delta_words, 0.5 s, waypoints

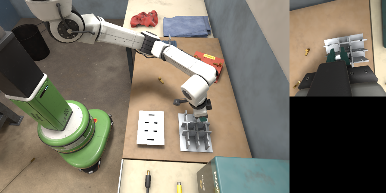R 247 706 365, 38 93 -2, -4 0 -100, 20. Base. Camera 823, -2 83 56, 100 3 0

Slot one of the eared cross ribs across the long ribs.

R left 26 up 29 away 183 tipaway 1 ccw 27 B500500500
